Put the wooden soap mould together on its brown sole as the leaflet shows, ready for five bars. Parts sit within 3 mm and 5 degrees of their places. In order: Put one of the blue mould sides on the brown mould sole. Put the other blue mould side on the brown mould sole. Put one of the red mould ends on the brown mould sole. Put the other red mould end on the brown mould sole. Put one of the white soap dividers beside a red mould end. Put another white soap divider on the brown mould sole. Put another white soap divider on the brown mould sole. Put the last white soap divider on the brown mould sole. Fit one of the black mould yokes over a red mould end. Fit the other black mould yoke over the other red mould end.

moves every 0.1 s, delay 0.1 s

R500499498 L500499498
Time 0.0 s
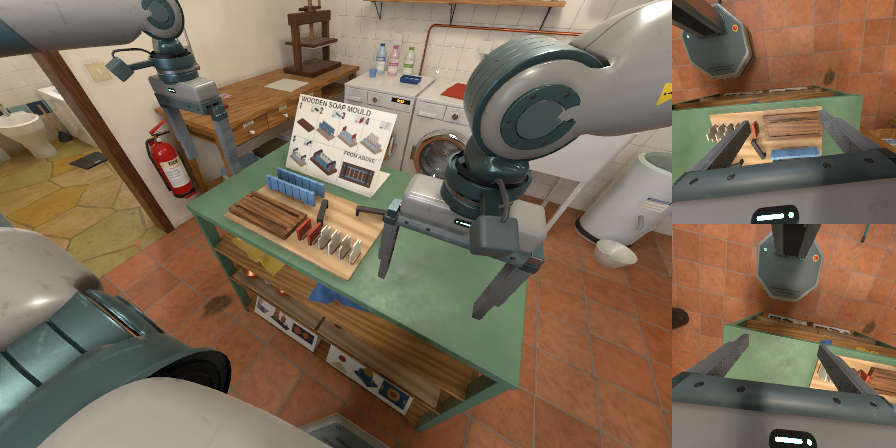C544 R535583298500600500412500547128e611490271 L430575375500600500412500547128e369511316

B500500496
B500500485
B500500470
B500500455
R503500499 B500500444
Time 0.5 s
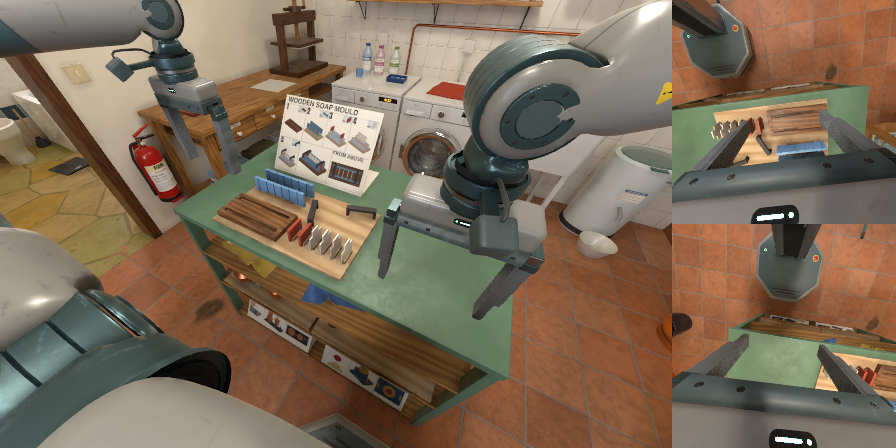C544 R535583298500600500412500547128e611490273 L430575375500600500412500547128e367511314

B500500435
B500500430
B500500428
B500500430
B500500435
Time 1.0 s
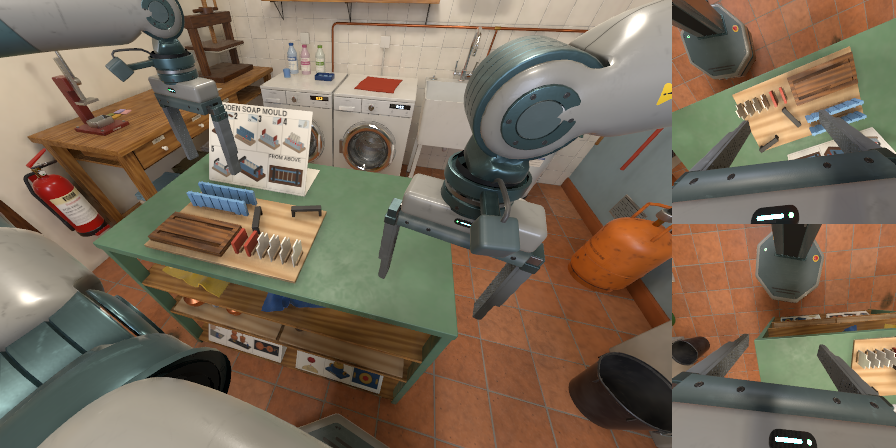C544 R535583298500600500412500547128e610490274 L430575375500600500412500547128e366511312

B500500444
B500500456
B500500470
B500500485
hold
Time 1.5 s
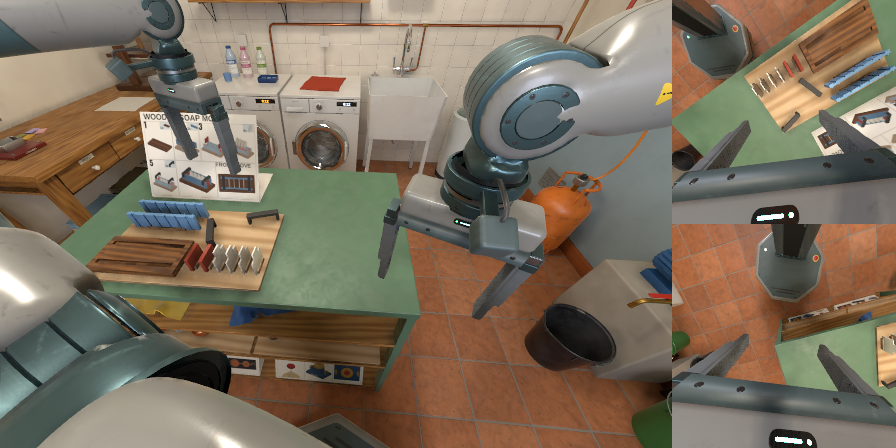C544 R535583298500600500412500547128e611490272 L430575375500600500412500547128e367511315

hold
hold
hold
L494504500500504500460
L484510502500508500460
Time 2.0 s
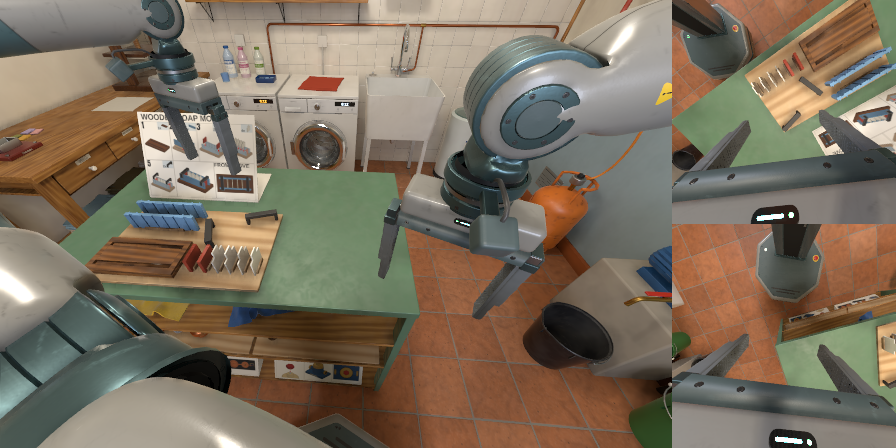C544 R535583298500600500412500547128e611490271 L430575375500600500412500547128e368511316

L468521506500515500460
L457528508500520500460
L453532509500522500460e478559496
L454532509500522501479e483542492
L455532509500523501500e488513485
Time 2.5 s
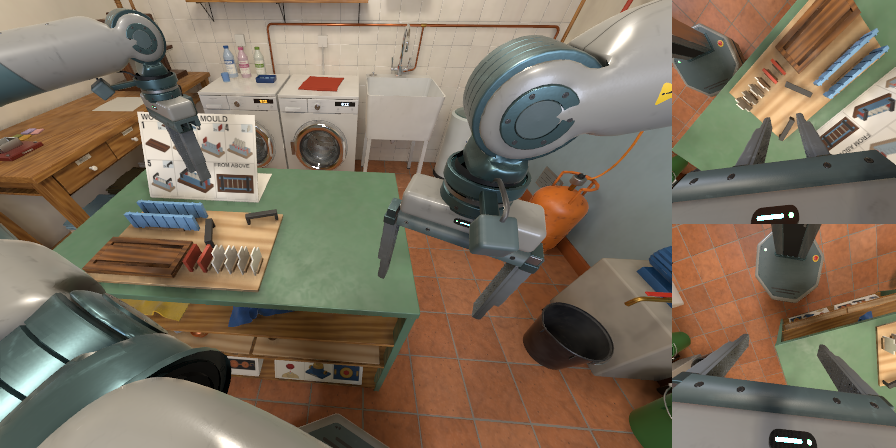C544 R535583298500600500412500547128e612490271 L415585378501600500425501567035e361527314

L450534510501525501500e491494481
L444537510501527501500e492489480
L440539511501528501500
L439540512501528501500
L439540513501529501500
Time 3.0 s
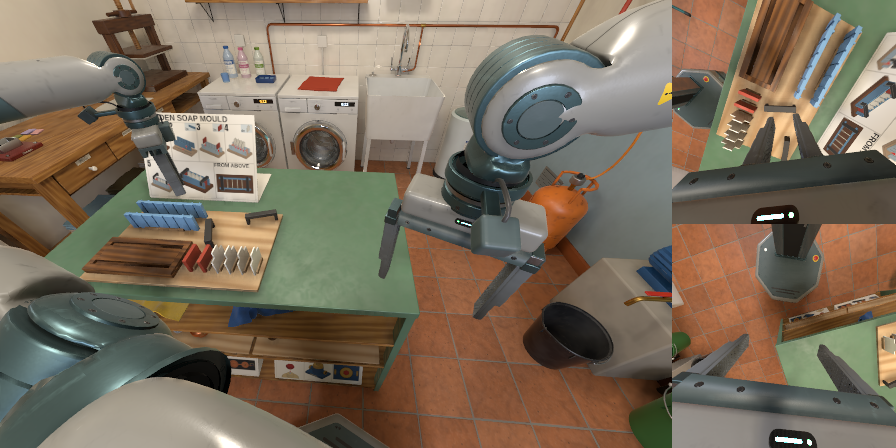C544 R535583298500600500412500547128e612490271 L394600383501600499455501589034e357529307

L440541513501529501500
L441540512501528501500
L445539511501526501500
L454535509501522501500
L465530507501517501500
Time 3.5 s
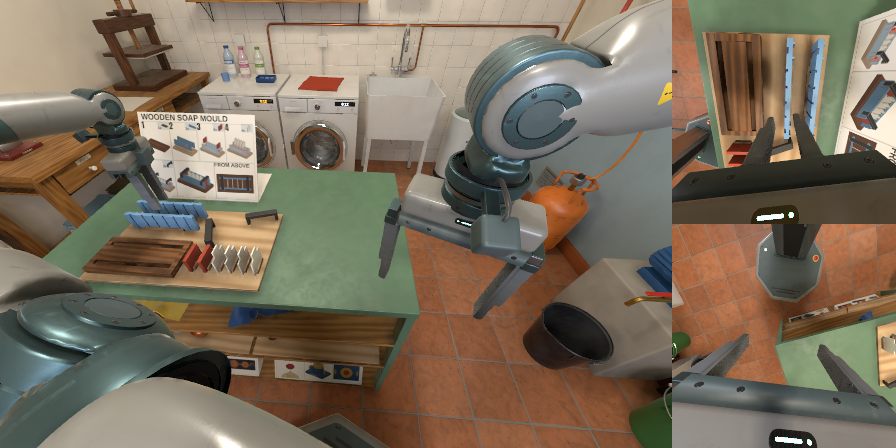C544 R535583298500600500412500547128e612490271 L370617389501600499493501600034e355532306

L478523504501511501500
L488516502501507501500
L495509500
hold
hold
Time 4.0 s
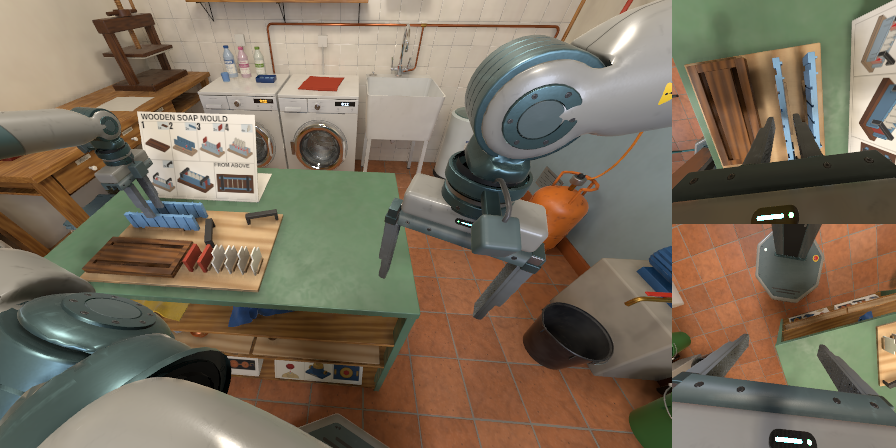C544 R535583298500600500412500547128e612490271 L362626390500600500507500600034e356536308

hold
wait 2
L501497498
hold
L502497498
hold
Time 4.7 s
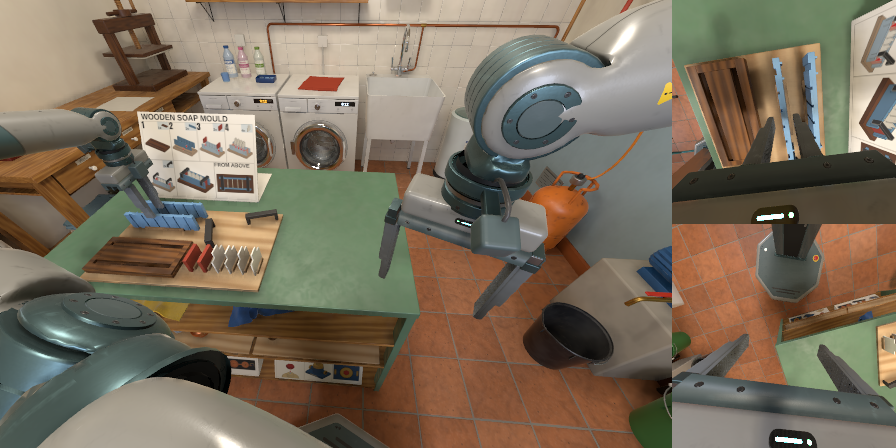C544 R535583298500600500412500547128e612490271 L362626390500600500507500600034e356536308

L501498498
hold
hold
L500508499
L500518500
L500525500
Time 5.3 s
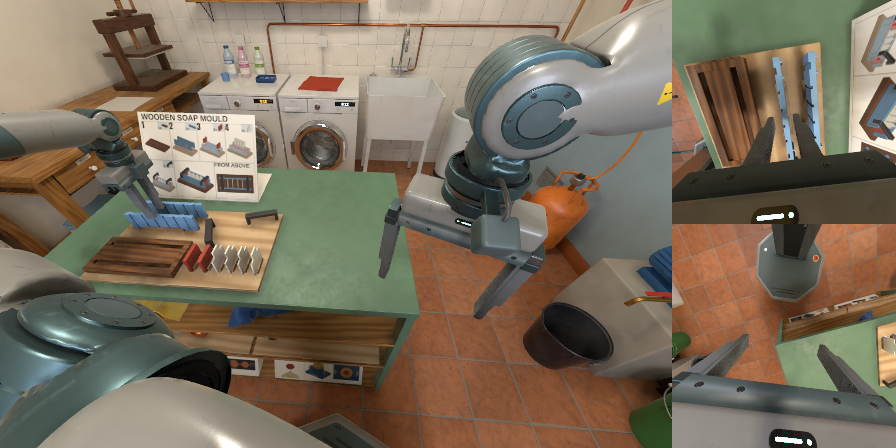C544 R535583298500600500412500547128e612490271 L362627391500600500507500600034e356536308

L500525500
L500517499
hold
hold
hold
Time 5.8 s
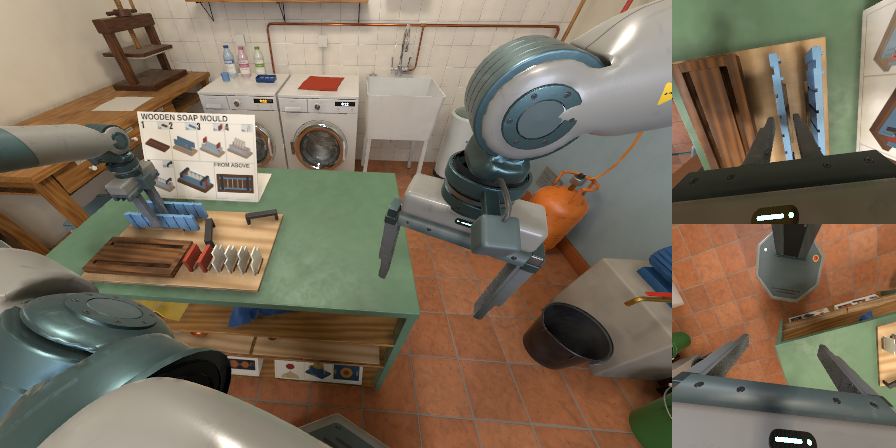C544 R535583298500600500412500547128e612490271 L362635391500600500507500600034e356540310

hold
hold
L500499499500500500466
hold
L501498499
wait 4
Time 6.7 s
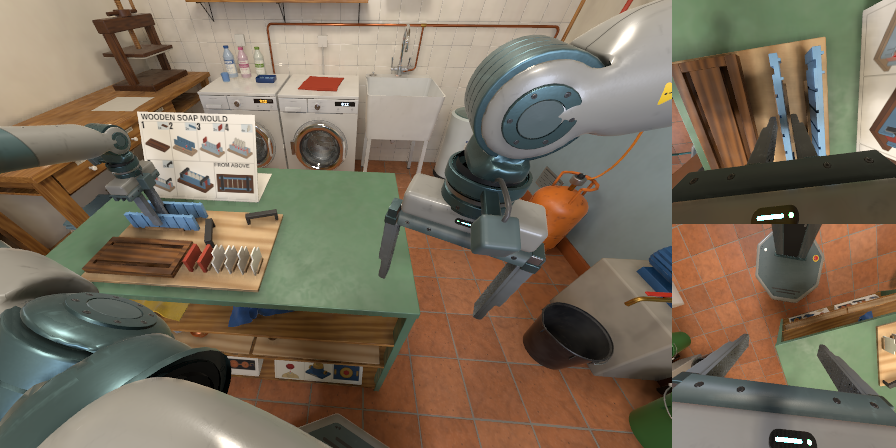C544 R535583298500600500412500547128e612490271 L362635391500600500507500600011e356540310

hold
L500495498
L500487498
L500477494
L500468486
L499469472
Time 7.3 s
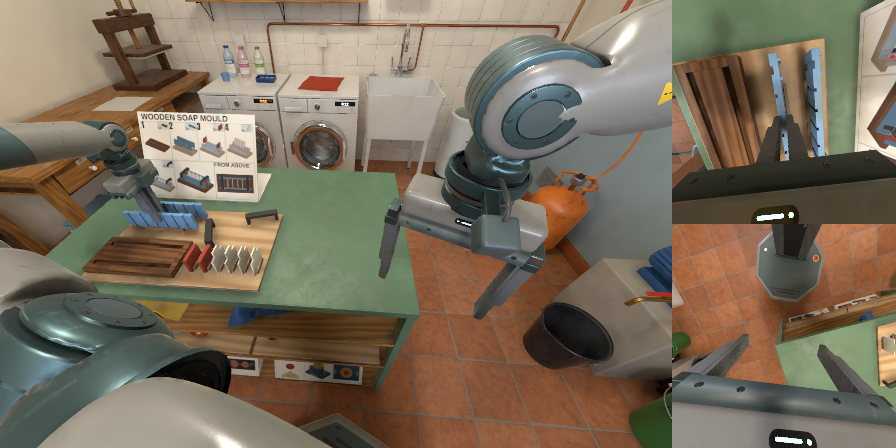C544 R535583298500600500412500547128e612490270 L362632390500600500507500600011e356538309

L497477456
L497490448
L497500449
L498507460
L499511473
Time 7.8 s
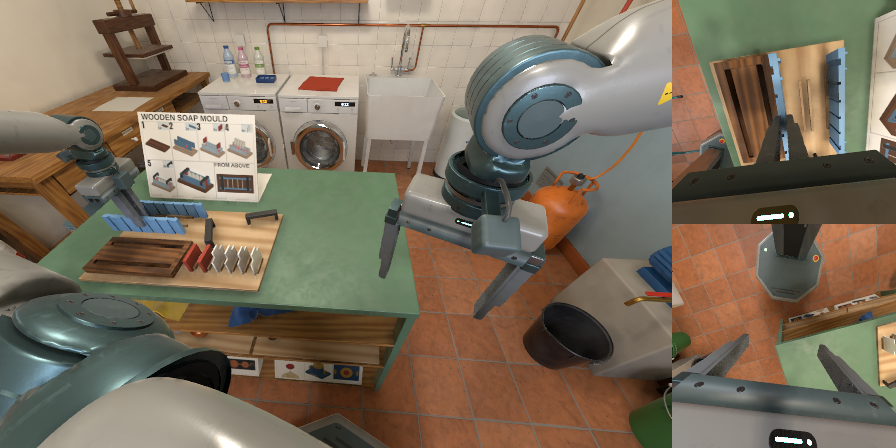C544 R535583298500600500412500547128e612490271 L361625375500600501507499600011e354522297

L499510484
L500506492
hold
hold
hold
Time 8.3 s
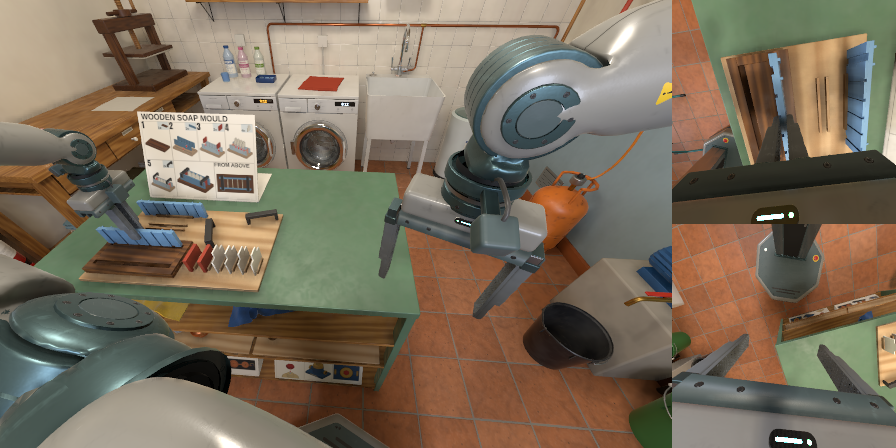C544 R535583298500600500412500547128e612490271 L360629368500600500507500600011e354520293

L500499499
L501501499
L501503499
L501504499
L501504499
L500504498
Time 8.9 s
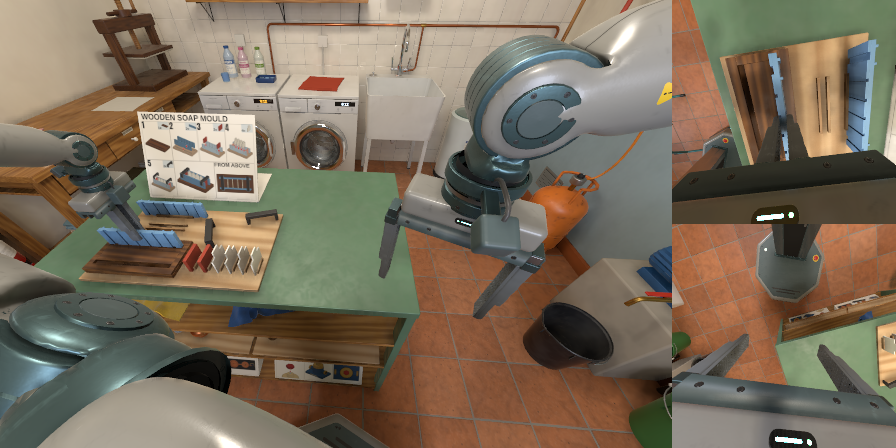C544 R535583298500600500412500547128e612490271 L360630368500600500507500600011e354520294

L500504498
L501505498
L501504499
hold
hold
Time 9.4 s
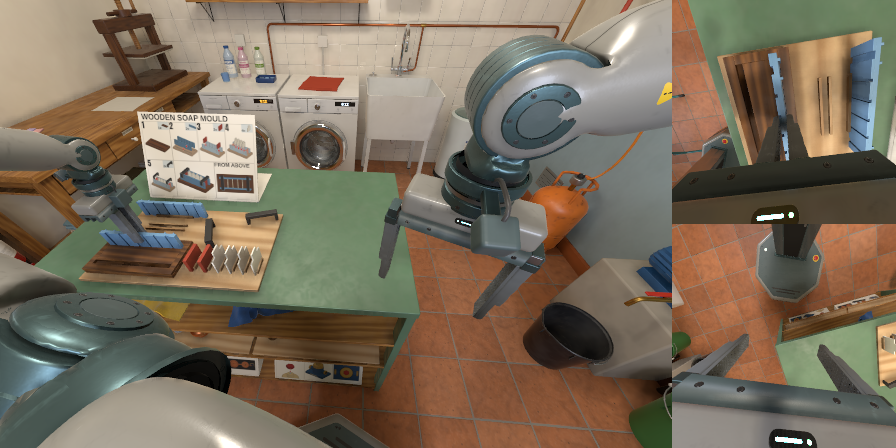C544 R535583298500600500412500547128e612490271 L360632368500600500507500600011e354521294

L500500499500500500523
hold
hold
hold
L501496499
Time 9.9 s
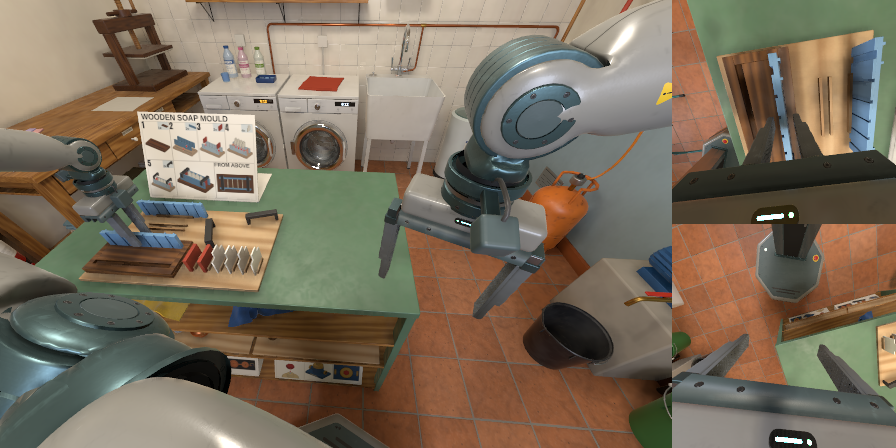C544 R535583298500600500412500547128e612490271 L360632368500600500507500600034e354522295

L501486498
L501474500
L501460507
L502454517
L502460536
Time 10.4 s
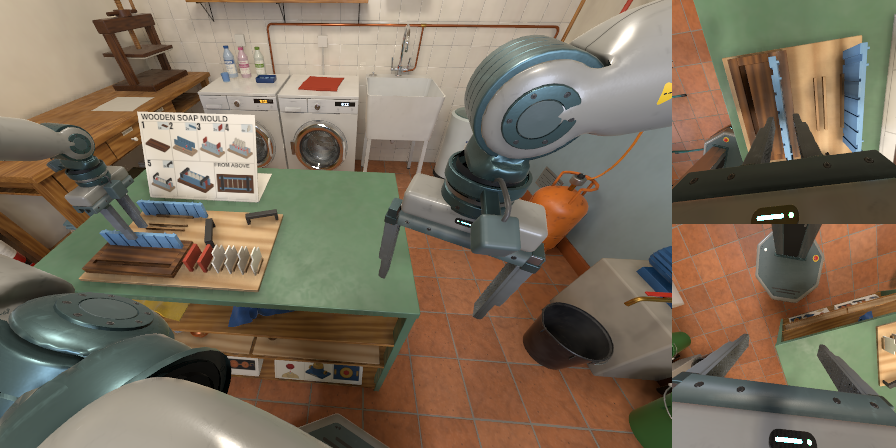C544 R535583298500600500412500547128e612490271 L361624370500600500507500600034e354519293

L504474553
L505492566
L505506570
L505517563
R500499498 L504523552
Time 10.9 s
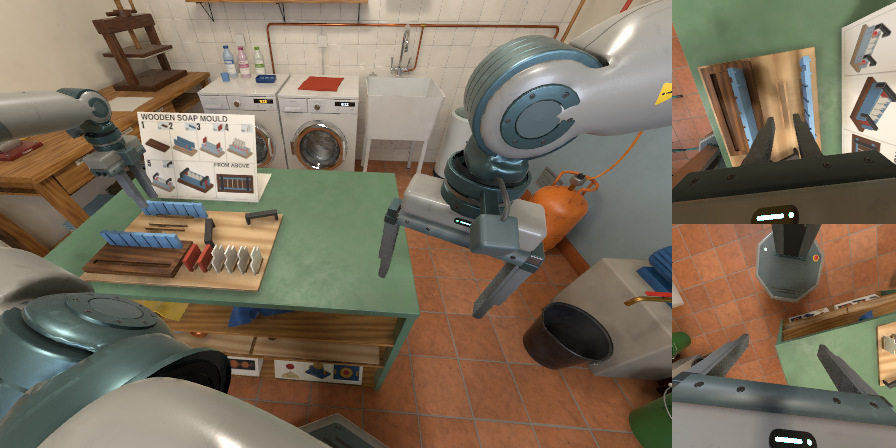C544 R535583298500600500412500547128e612490271 L362616394500600500507500600034e356533307

L503525535
L502523519
L501516508
hold
hold
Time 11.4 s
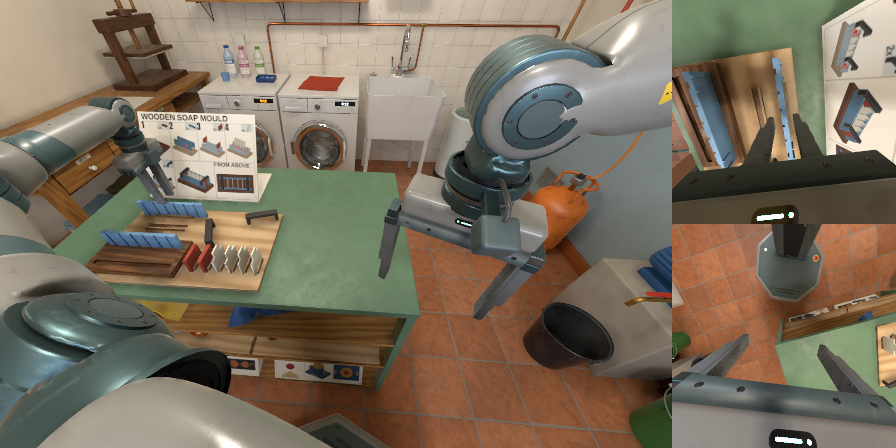C544 R535583298500600500412500547128e612490270 L363625406501600500507500600034e361557320

hold
hold
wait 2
L500499497
hold
hold
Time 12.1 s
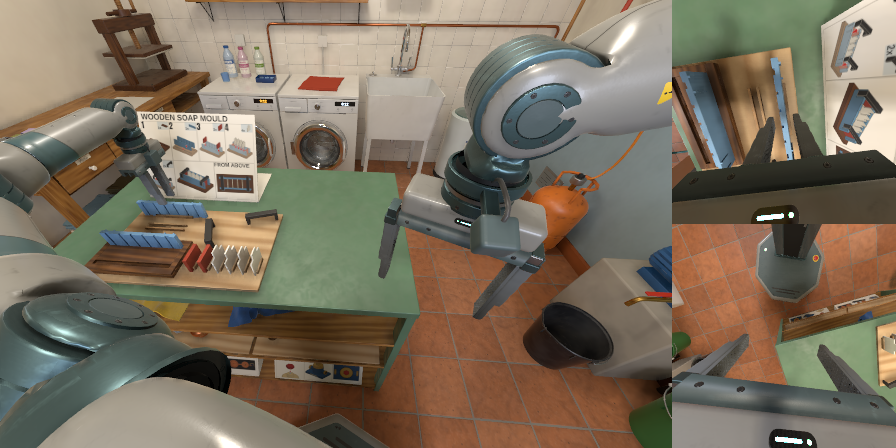C544 R535583298500600500412500547128e612490271 L363626406500600500507500600034e362558320

hold
L501508498
L501518498
L501524498
L500523498
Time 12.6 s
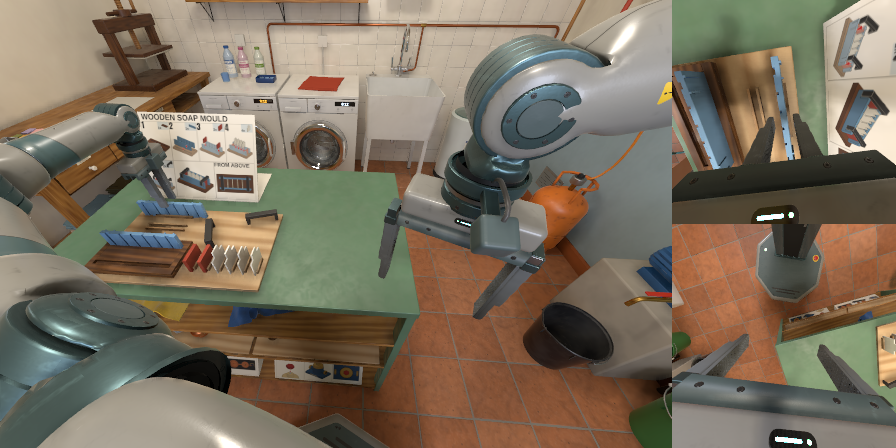C544 R535583298500600500412500547128e612490271 L363630406500600500507500600034e361558320

L500515499
hold
L500502498
hold
hold
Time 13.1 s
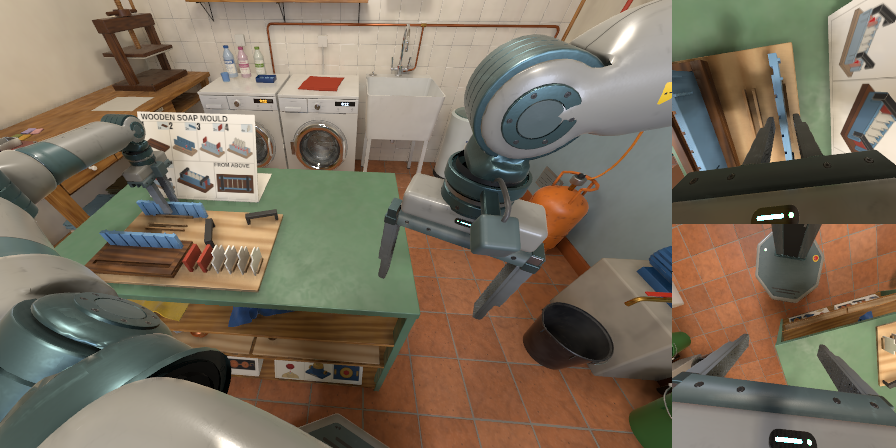C544 R535583298500600500412500547128e612490271 L363635406500600500507500600034e362560321

hold
L501498498500500500466
hold
hold
hold
L500494498
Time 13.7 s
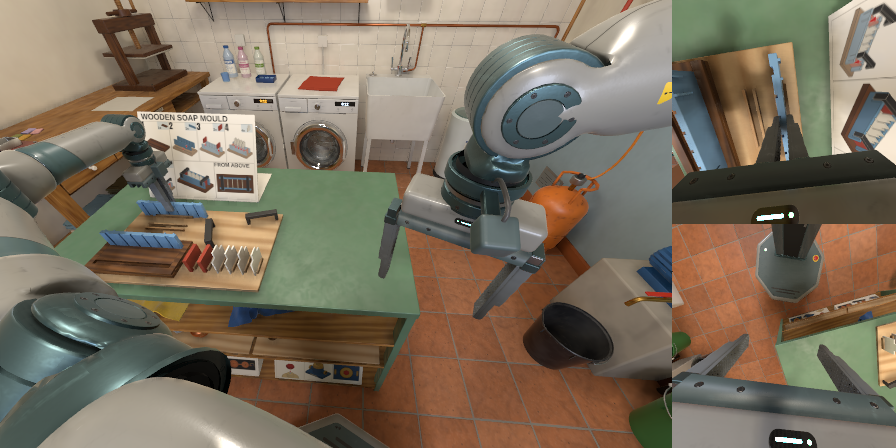C544 R535583298500600500412500547128e612490271 L363635406500600500507500600011e362560321

L500486498
L500472497501497500500
L500456494501493500500
L500449486500481500500
L499451476500464500500
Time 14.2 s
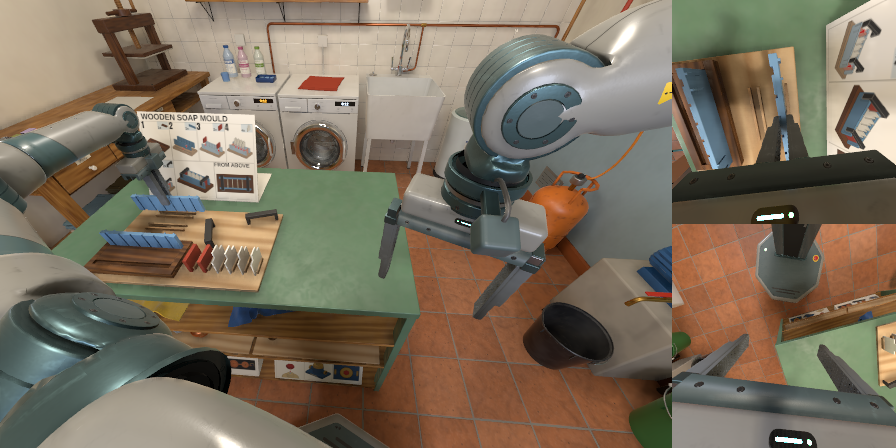C544 R535583298500600500412500547128e612490270 L363626405500600500502500600011e361557319

L498463466500449500500
L498476461500440499500
L498487458500436499500
L498493458500434498500
L497495458500433499500
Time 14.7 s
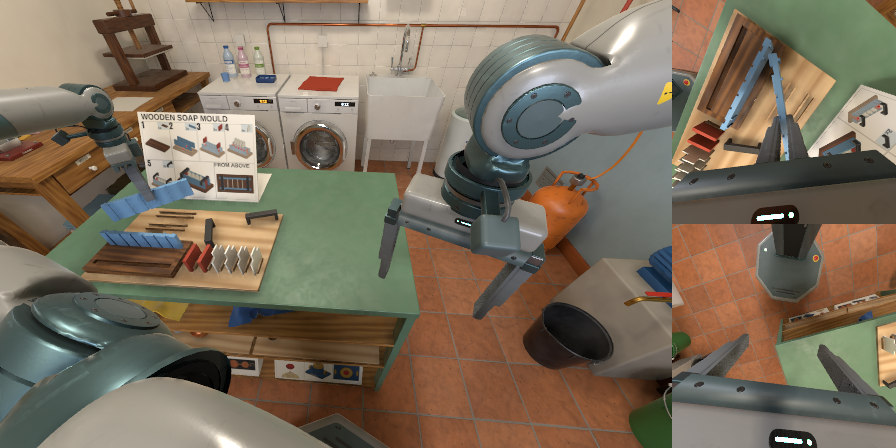C544 R535583298500600500412500547128e612490271 L362614392499600501433499574011e357533309

L497496458500433499500
L498495458500434499500
L498495457499434499500
L498495458499434499500e508461478
L498496458500434499500e511461481
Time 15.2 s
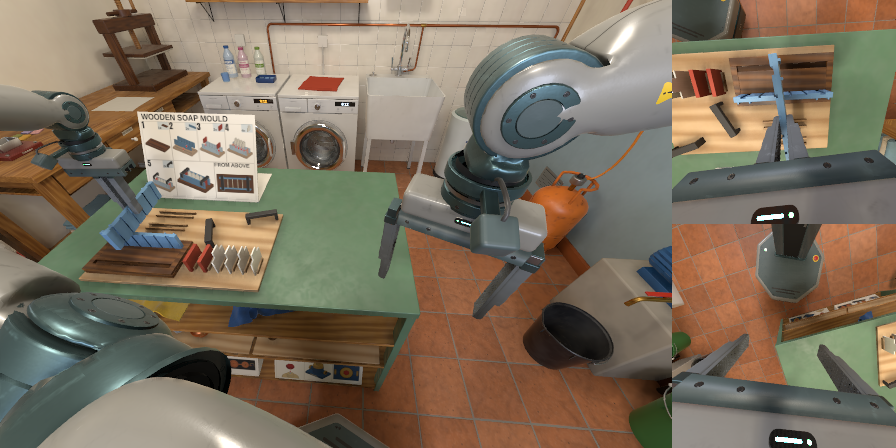C544 R535583298500600500412500547128e612490271 L361613375500600501401500488011e357515297

L498496459500434499500e514461482
L498497458500434499500e516462484
L497504459500435499500
L497514460500437499500
L498526466499447500500
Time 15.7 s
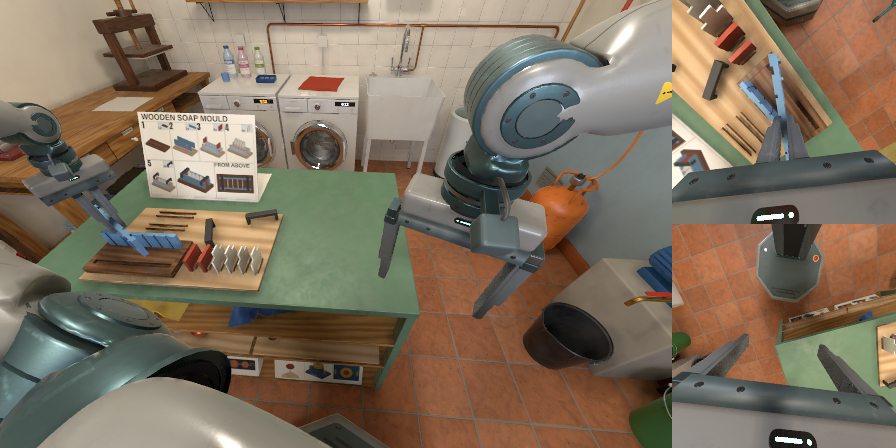C544 R535583298500600500412500547128e612490271 L360613359500600501452501412011e363498289

L499536476499463500500
L500537486500479500500
L500531493500490500500
L500520497
hold
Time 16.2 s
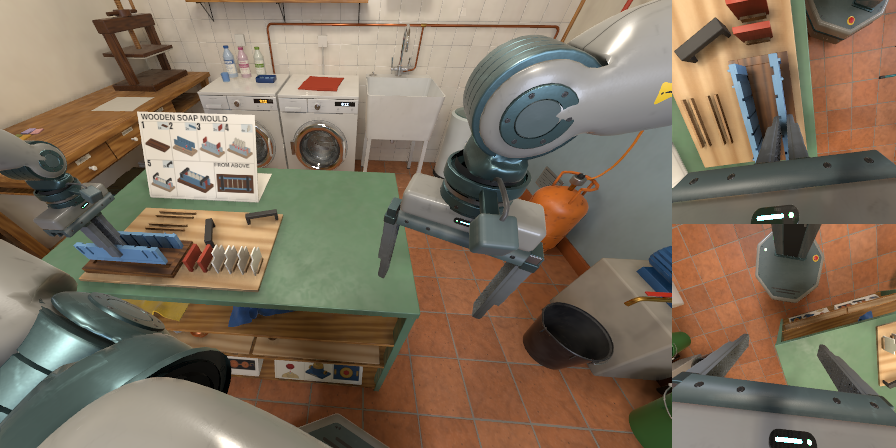C544 R535583298500600500412500547128e612490271 L359627351500600500493500400011e365497292

hold
hold
hold
hold
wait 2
L500498499
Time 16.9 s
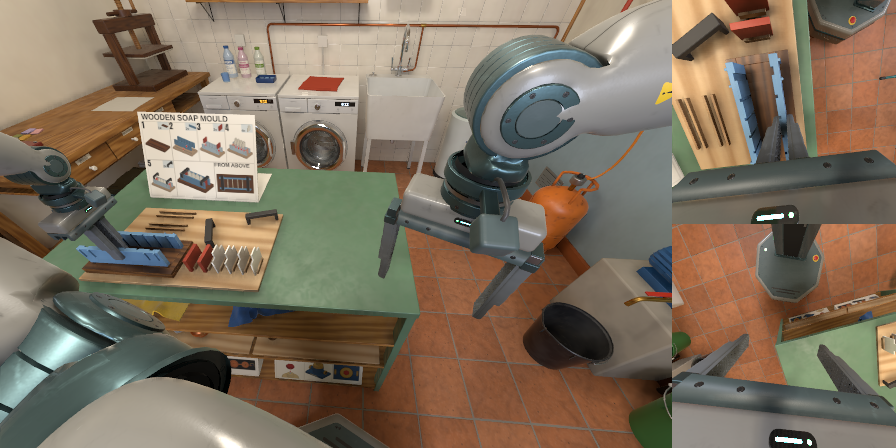C544 R535583298500600500412500547128e612490271 L359629351500600500494500400011e365498294

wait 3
L500499500
hold
L500501500
L500503499
L500504499
L500504499
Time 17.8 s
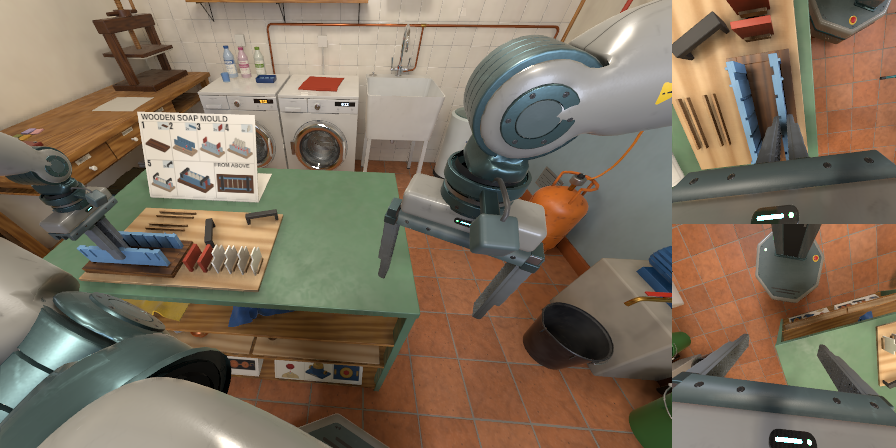C544 R535583298500600500412500547128e612490271 L359630352500600500494500400011e364499294

L500504499
L500505499
L500506499
L500507499
hold
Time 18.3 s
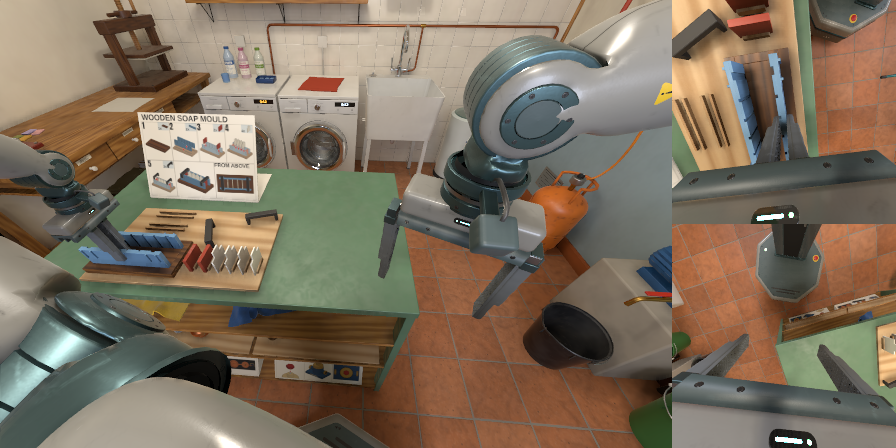C544 R535583298500600500412500547128e611490272 L359631352499600500493500400011e364500296

L500499499500500500500
hold
hold
hold
hold
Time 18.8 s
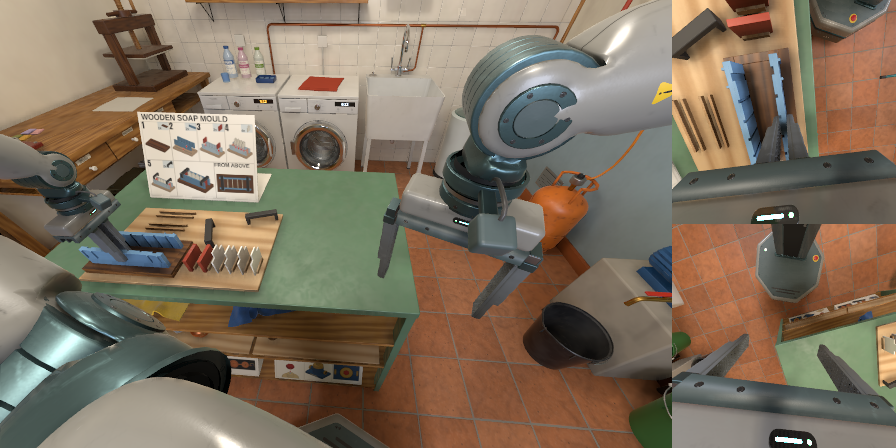C544 R535583298500600500412500547128e611490271 L359631352499600500493500400011e364499296

hold
L499501499500500499500
L499502499
L499503499
hold
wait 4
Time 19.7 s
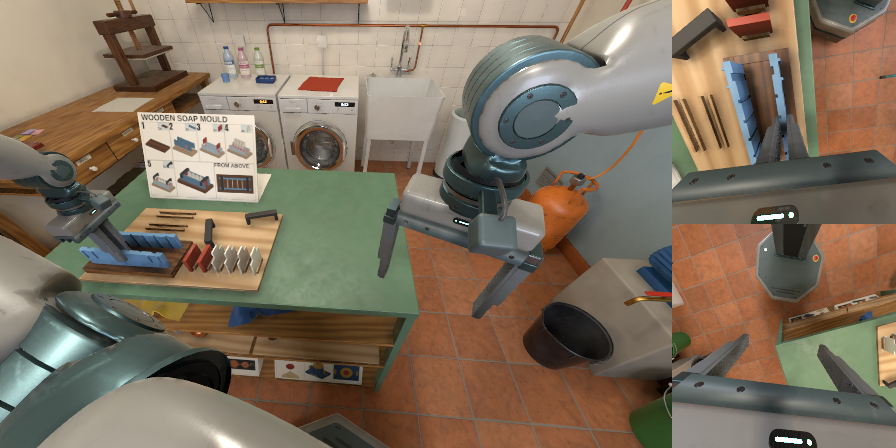C544 R535583299500600500412500547128e611490272 L359631352499600500493500400011e364500296

L500503499
L500503498501500498500
L500504498
hold
hold
L500504499
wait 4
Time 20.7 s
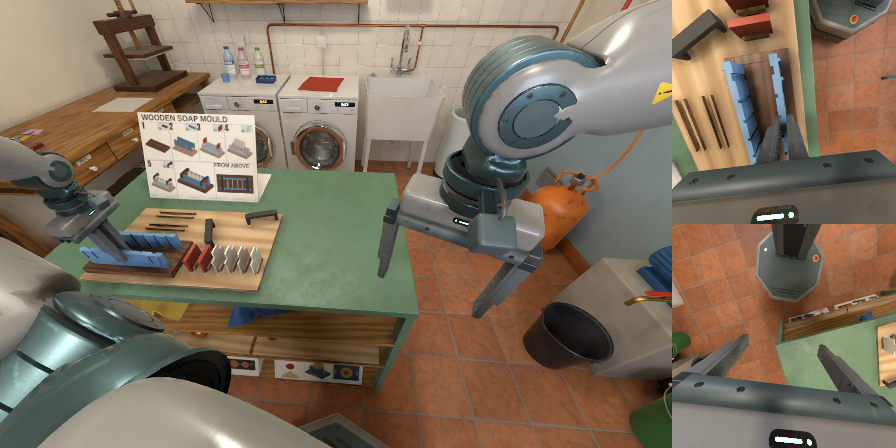C544 R535583299500600500412500547128e611490272 L359632352500600501493501400011e363500295

hold
hold
hold
hold
hold
hold
L501504498
hold
L501505498
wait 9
L501501499500500501500
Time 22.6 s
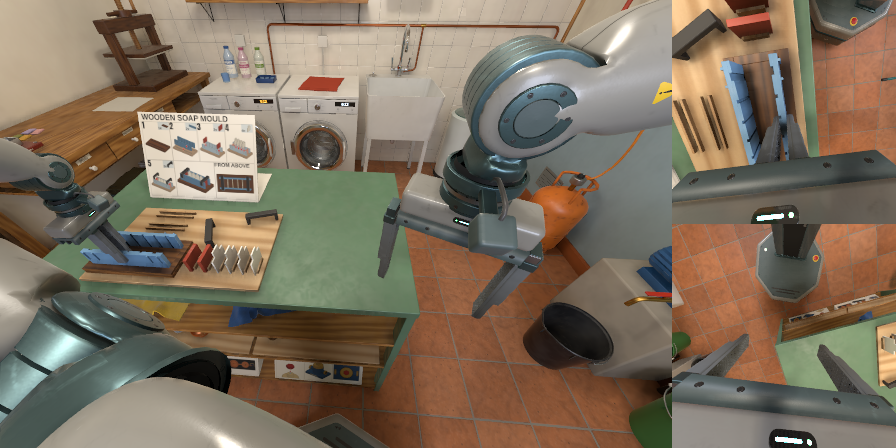C544 R535583298500600500412500547128e612490271 L359632352502600500493500400011e363501295

hold
hold
hold
L500499499500500500500
hold
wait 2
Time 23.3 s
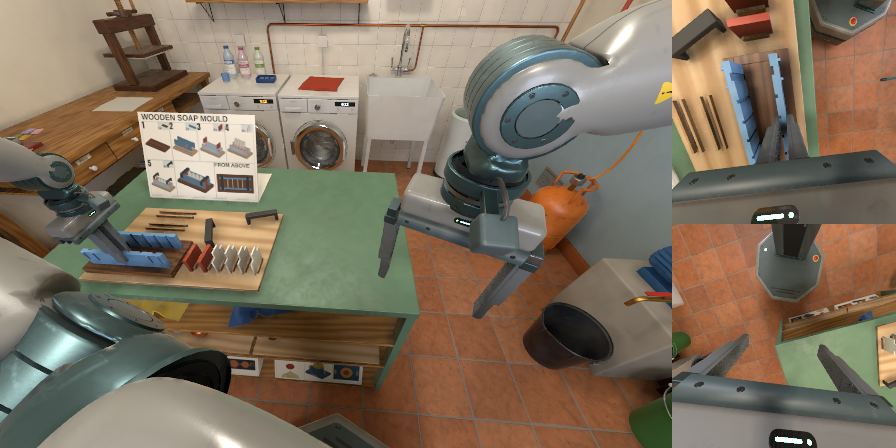C544 R535583298500600500412500547128e612490271 L359632352502600500493500400011e363501295

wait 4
L501499498500500500517
hold
hold
L500498499
L500496499
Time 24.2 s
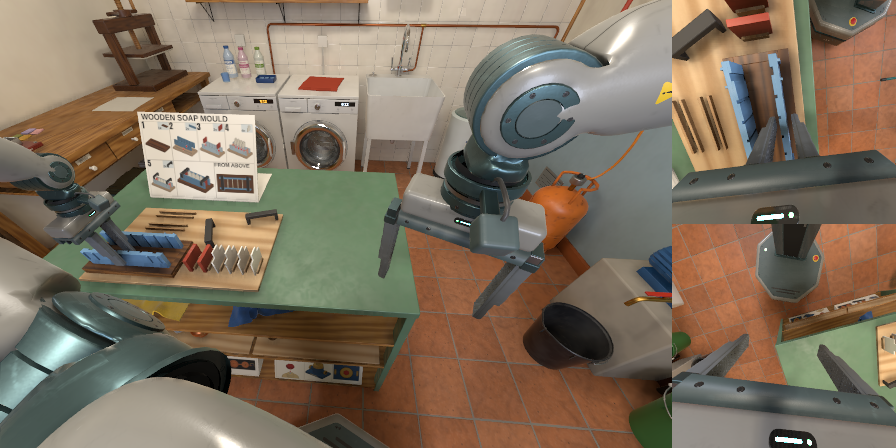C544 R535583298500600500412500547128e612490271 L359632351502600500493500400028e363501295

L501488499
L504478499501503501500
L514466500501513501500
L525461501501526500500
L539468503500542500500
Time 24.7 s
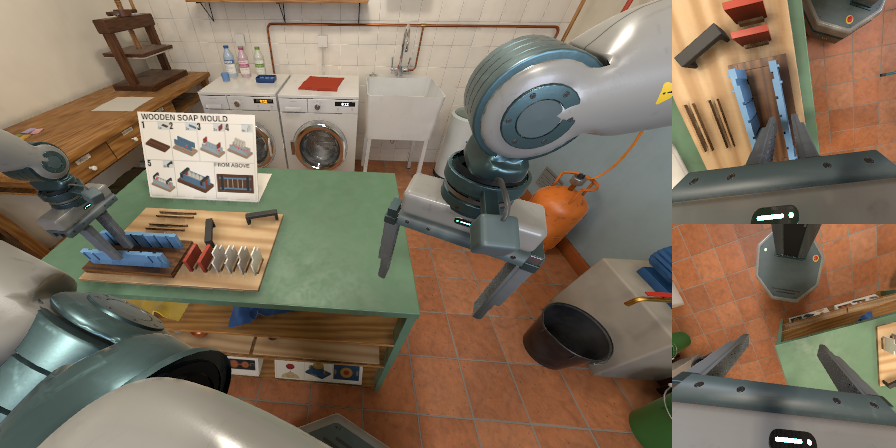C544 R535583298500600500412500547128e612490271 L362625352501600501486501401028e364497292

L550481504500555500500
L557494506500563500500
L559502506500566500500
L560506506500566500500e494520518
L558509505501563500500
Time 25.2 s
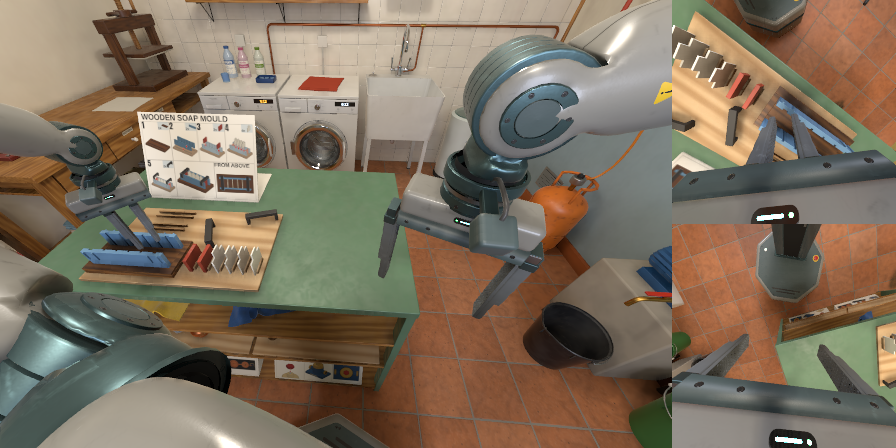C544 R535583298500600500412500547128e612490271 L382620354501600500418500442028e363497290

L549513504501554500500
L538517502501541499500
L524518501500526499500
L513517500500514499500
L506511499
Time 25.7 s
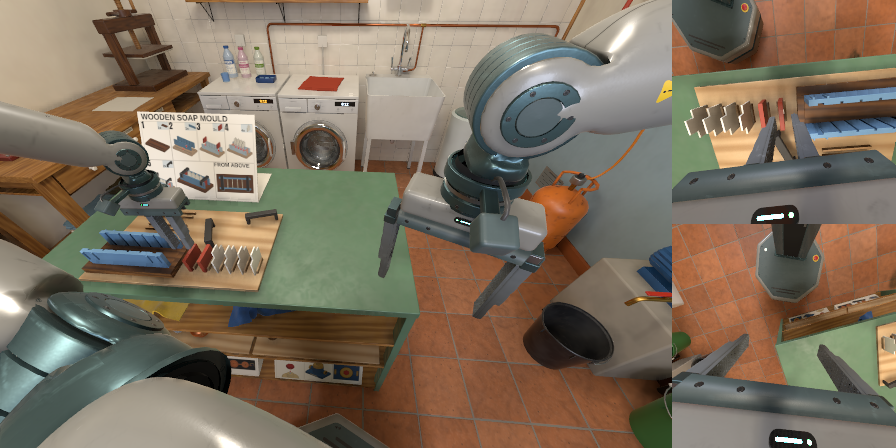C544 R535583298500600500412500547128e611490271 L399626356501600500400501503028e361506298

hold
hold
hold
hold
L500501499
L500508499
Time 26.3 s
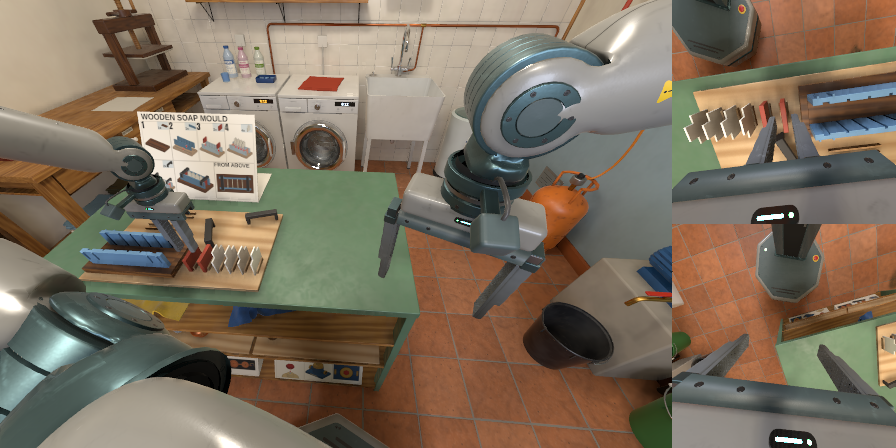C544 R535583298500600500412500547128e612490271 L400628356501600500400501506028e361509300

L500517498501501501500
L500522498
L501522498
L500515498
hold
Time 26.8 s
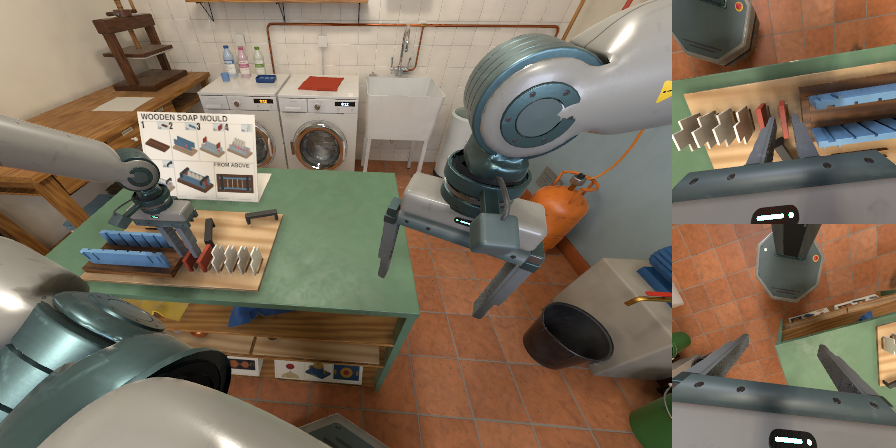C544 R535583298500600500412500547128e612490271 L400635356500600500400500507028e360513303

L500501499
hold
hold
L501499499500500500472
hold
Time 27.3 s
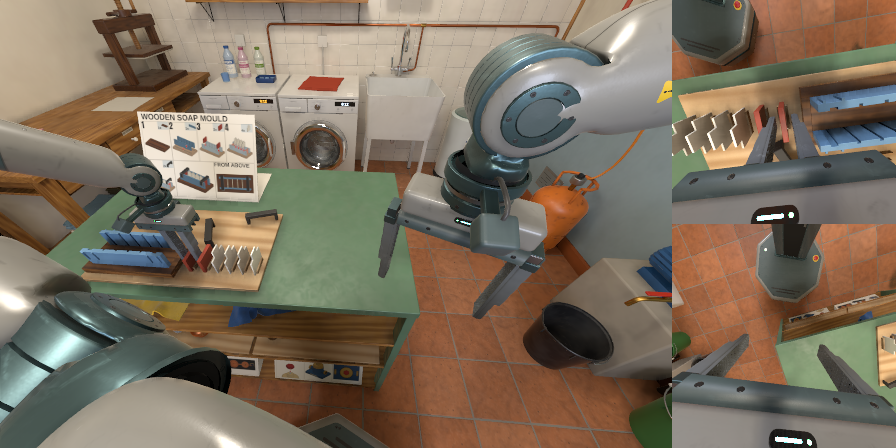C544 R535583298500600500412500547128e612490271 L400637356500600501400500507028e360514304

hold
hold
L500494499
L500485499
L499469499
L498452499
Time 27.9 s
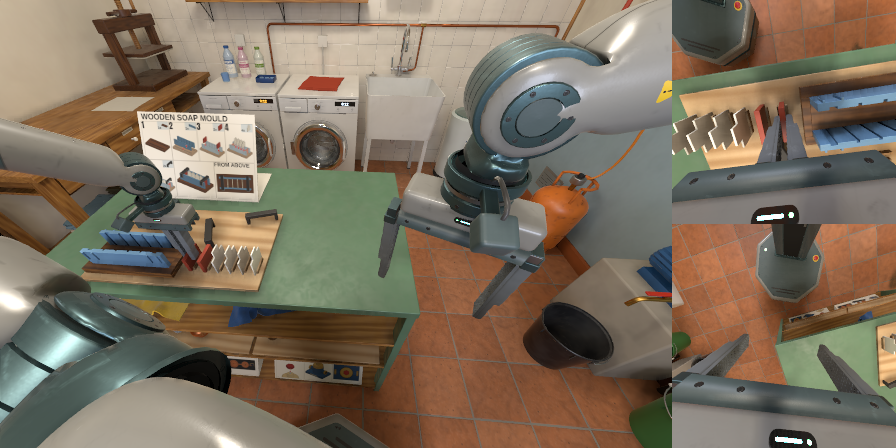C544 R535583298500600500412500547128e612490271 L400635356500600500400500507009e360513303

L487443499
L469445501
L449457502
L433474504
L424488505
